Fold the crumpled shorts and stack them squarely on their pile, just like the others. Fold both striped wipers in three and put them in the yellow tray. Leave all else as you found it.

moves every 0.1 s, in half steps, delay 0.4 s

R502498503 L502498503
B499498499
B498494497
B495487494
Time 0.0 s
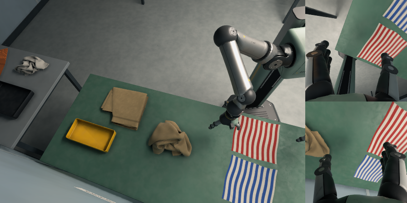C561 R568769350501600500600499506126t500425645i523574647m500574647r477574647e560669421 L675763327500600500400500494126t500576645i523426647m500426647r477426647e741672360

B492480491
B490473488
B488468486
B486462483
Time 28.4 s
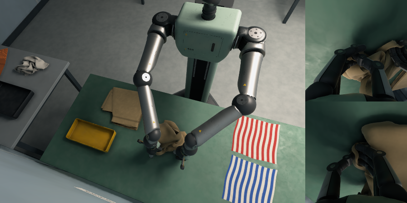C561 R466813329500600500534500594006t500490646i523507647m500513647r477514647e461707396 L504807321480598508406479526000t500500640i523514639m500486650r477498642e576704352

Rt500529482i500484491m500485494r500486493
Rt500525484i500486492
Rt500522486i500490495r500491496
hold
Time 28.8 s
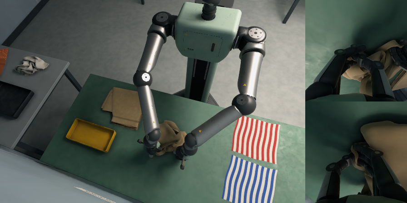C561 R466813329500600500534500594005t500489646i523504647m500512646r477511647e461707396 L504807321480598508406479526000t500500640i523514639m500486650r477498642e576704352

Ri500499500
hold
hold
hold
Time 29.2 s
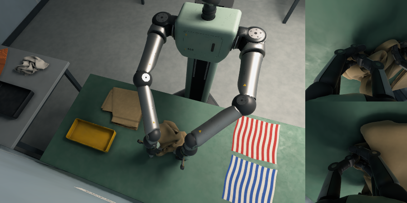C561 R466813328500600500534500594000t500498642i523490640m500514646r477502642e461707396 L504807321480598508406479526000t500500640i523514639m500486650r477498642e576704352

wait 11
R500494507 L505492501499494498500
R500484507 L509486499501488497500
R500472507 L511478498502482496500
R501464509m500481493 L515474498502478496500
R498456508 L518470498502476496500
R501454509i500499500e491470501 L519470500502474496500
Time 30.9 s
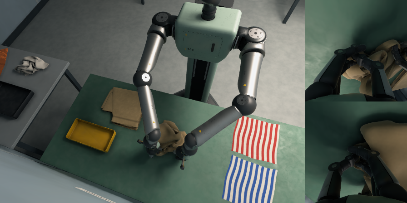C561 R466813329500600500534500594000t500499642i523490640m500515647r477502642e461706396 L504807321481598507405480524000t500500640i523514639m500486650r477498642e576703352

R499452510e489468502 L521468499503472493500
R500456512t500517489r500497499e490470503 L518468498504472495500
R500456512 L518468498504474495500
R499454510m500479492 L521466499503474493500
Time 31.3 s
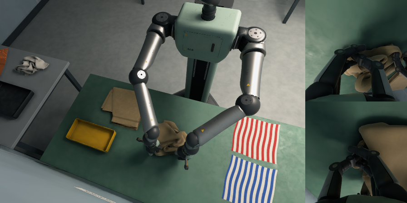C561 R466806330500600500534500594000t500501641i523490640m500516648r477500642e456701397 L507802320482598506402482509000t500500640i523514639m500486650r477498642e579701351

R500454512 L521464499503474493500t500485491
R501454513t500517489i500499500 L519464500502472496500
R503456512r500497499 L519462500502472496500r500501500
R501456513 L521462504501474495500
